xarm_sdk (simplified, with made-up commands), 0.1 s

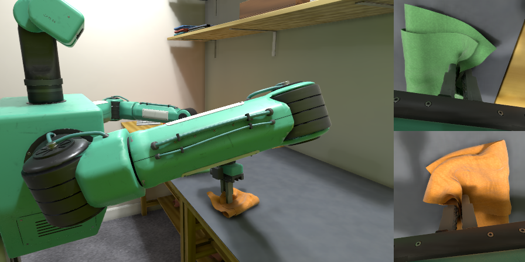R 525 -45 15, 2 -9 -100, 11 -99 9, 9. L 549 274 15, -1 -9 -100, 13 99 -9, 12. Base. Camera 60 -707 443, 46 85 -25, 88 -47 0
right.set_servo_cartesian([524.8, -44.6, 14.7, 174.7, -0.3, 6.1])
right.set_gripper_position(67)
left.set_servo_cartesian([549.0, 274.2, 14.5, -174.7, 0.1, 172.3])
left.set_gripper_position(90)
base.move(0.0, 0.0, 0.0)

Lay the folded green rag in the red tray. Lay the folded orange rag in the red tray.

right.set_servo_cartesian([525.9, -51.4, 11.1, 174.3, -0.3, 6.5])
right.set_gripper_position(32)
left.set_servo_cartesian([548.2, 267.2, 10.7, -173.9, 0.0, 172.1])
left.set_gripper_position(49)
base.move(0.0, -0.2, 0.0)
